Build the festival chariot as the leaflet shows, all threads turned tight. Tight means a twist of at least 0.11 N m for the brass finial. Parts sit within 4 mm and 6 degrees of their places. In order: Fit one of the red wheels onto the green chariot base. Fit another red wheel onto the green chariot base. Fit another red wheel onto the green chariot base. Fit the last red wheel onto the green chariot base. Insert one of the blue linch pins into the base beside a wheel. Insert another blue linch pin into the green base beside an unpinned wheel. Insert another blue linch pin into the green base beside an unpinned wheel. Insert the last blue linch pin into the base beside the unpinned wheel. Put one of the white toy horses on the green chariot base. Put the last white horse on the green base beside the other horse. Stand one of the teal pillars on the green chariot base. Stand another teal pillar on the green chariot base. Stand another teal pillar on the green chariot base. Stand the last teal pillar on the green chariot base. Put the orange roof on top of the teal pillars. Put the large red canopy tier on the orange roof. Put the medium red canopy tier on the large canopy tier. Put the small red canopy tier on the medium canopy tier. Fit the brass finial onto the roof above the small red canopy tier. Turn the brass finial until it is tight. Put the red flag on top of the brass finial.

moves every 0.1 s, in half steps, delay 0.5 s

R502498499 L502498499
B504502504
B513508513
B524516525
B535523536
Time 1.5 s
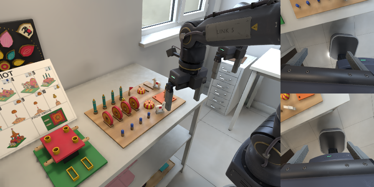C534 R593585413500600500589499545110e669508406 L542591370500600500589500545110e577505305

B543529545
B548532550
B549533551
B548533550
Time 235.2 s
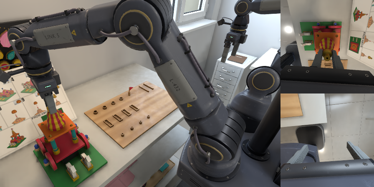C534 R616585456500600500571500570110e670510401 L434594365499600500446500584025e505516338

L503512497499606498500e488510481
L501512496498608500500
L501512496498608500500
L502512499498608500500
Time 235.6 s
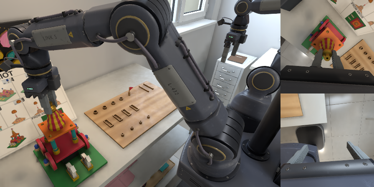C534 R616585456500600500571500570110e670510401 L434594365499600500520500598025e504517334

L502512499498608500500
L501512496498608500500
L501512496498606500500
L500512498498598500500
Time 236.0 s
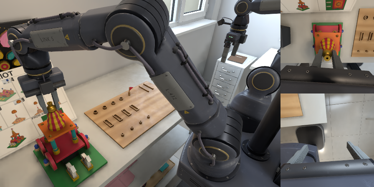C534 R616585456500600500571500570110e670510401 L434594365499600500584501555025e503518331

L500512498498564500500
hold
hold
hold
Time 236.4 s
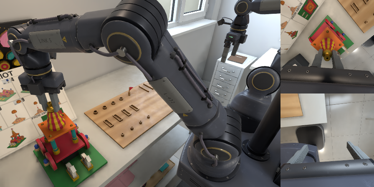C534 R616585456500600500571500570110e670510401 L434594365499600500598501478025e502519328

L503512497498526500500
L503512497498544500500
L500512498499532498500
L500512498500514498500
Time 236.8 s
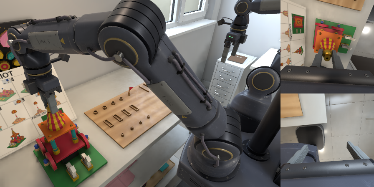C534 R616585456500600500571499570110e670510401 L434594365499600500577500437025e501520326

hold
hold
L502512499500494500500
L502512499500488500500
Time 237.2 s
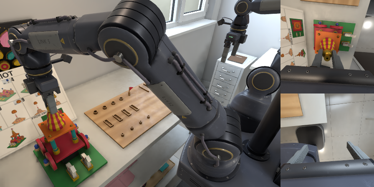C534 R616585456500600500571499570110e670510401 L434594365499600499567500425025e501520326

hold
hold
L500504498
L500500498499500498510
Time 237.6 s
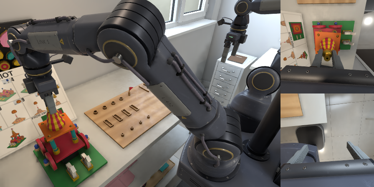C534 R616585456500600500571499570110e670510401 L434594365499600500562500422025e500521326

L502498499
L502498499500500500500
hold
hold
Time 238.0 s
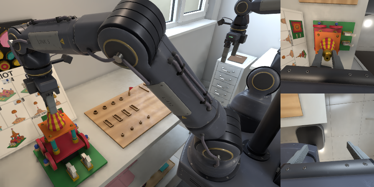C534 R616585456500600500571499570110e670510401 L434594365499600500566500425025e501520326

hold
hold
hold
hold
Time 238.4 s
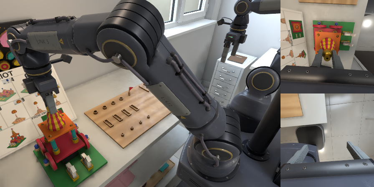C534 R616585456500600500571499570110e670511401 L434594365500600500566500425025e501520326

hold
L502496499
L502476499
L502454500500500500487
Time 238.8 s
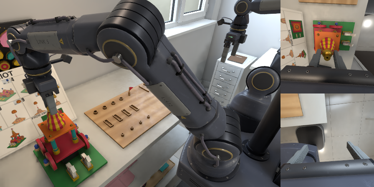C534 R616585456500600500571499570110e670511401 L434594365500600500566500425035e501520326

L505434503
L512432511500498500500
L529452540
L546484570500498500500
L556508587
L557522591
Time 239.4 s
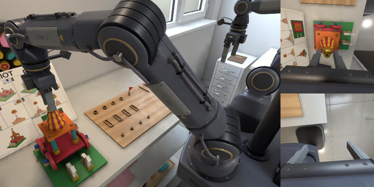C534 R616585456500600500571499570110e670510401 L434589365500600499566500425035e501520326

L557534591
L558538589
L558538587502498500500
L556540587
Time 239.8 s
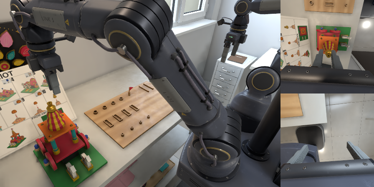C534 R616585456500600500571499570110e670511401 L439580373500600500567500426022e504518329

L555542586
L555544586
L557544585
L554544582
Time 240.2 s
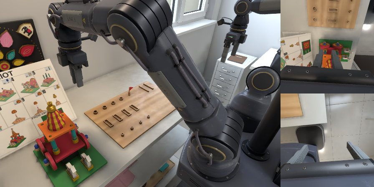C534 R616585456500600500571499570110e670511401 L452586393500600499568500426022e504517336

L555546584
L553546584
L555546586502498500500
L555546584
